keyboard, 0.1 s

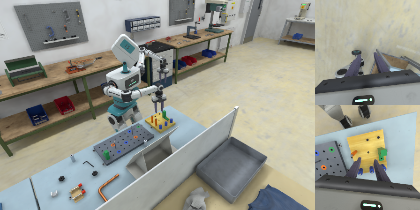R -1 997 1379, -1 100 0, 94 1 34, 50. L 50 964 1939, 0 100 0, 91 0 -41, 50. Base. Camera 1147, -1 56 83, 100 2 0

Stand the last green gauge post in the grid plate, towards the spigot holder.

R> d15 f2 w17 q6
